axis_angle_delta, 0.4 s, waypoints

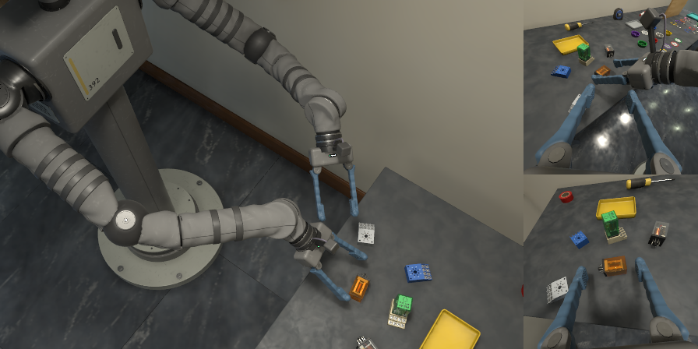R 825 -47 60, 76 9 -64, 12 -99 0, 96. L 725 49 136, 54 -63 -56, -76 -66 0, 64. Camera 891 -478 1323, -28 38 -88, 84 54 -3

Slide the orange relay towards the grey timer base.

right position: 2.1 0.3 -3.4; rotation: -0.06 -0.70 -0.71 0.7
left position: 0.0 0.0 0.0; rotation: -0.40 -0.53 0.75 0.1
